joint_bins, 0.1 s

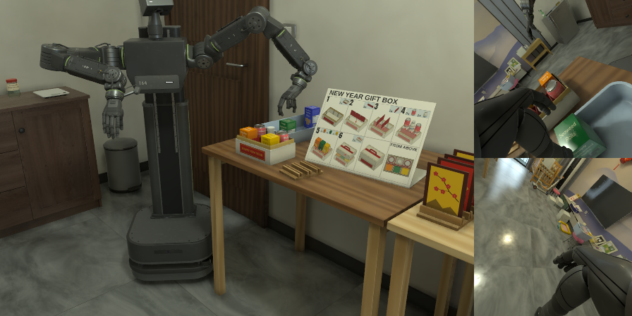R joints 101 35 -108 107 57 -67 83, 556 -90 925, 0 0 -100, 100 0 0, 81, tips 13 -10 103, 18 89 104, 3 90 105, -11 90 102, -24 88 86. L joints 145 45 117 88 44 73 25, 263 569 903, 0 0 -100, -57 82 0, 62, tips 12 -2 104, 20 -76 105, 5 -77 105, -8 -33 55, -18 -33 50. Torso joints 667. Base. Camera 2113 290 1386, -94 3 -35, 4 100 -2

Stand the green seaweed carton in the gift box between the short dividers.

128 128 128 128 128 128 128 255 128 128 128 128 128 128 128 128 128 128 128 128 128 128 128 126 130 130 127 128 126 127 195 128 128 128 128 128 128 128 128 128 128 128 128 128 128 128 128 128 128 128
